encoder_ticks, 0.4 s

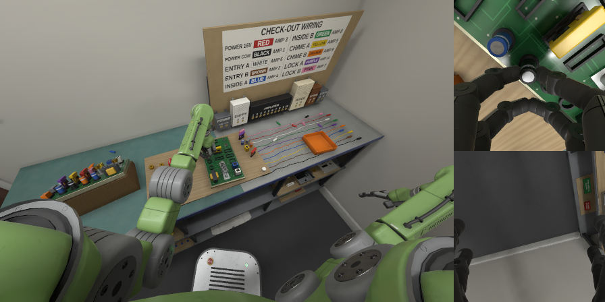R joints 56 -16 91 40 65 -153 -3, 319 -543 126, 0 0 -100, 98 20 0, 126, tips 18 -74 147, 18 74 147, -18 74 147, -18 -74 147. L joints -5 12 72 15 44 -129 119, 576 158 67, -6 4 -100, -38 -93 -1, 11, tips 18 12 146, 18 -15 146, -18 -5 142, -18 5 143. Torso joints 727. Base. Camera 108 5 707, 61 6 -79, 9 -100 0
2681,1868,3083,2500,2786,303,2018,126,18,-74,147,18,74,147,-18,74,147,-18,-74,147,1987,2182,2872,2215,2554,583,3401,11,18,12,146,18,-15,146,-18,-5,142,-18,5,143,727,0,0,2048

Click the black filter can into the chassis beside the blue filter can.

2675,1872,3081,2497,2783,304,2022,126,18,-74,147,18,74,147,-18,74,147,-18,-74,147,1989,2190,2835,2222,2534,614,3381,0,19,-15,130,18,25,120,-18,23,123,-18,-23,124,726,0,0,2048
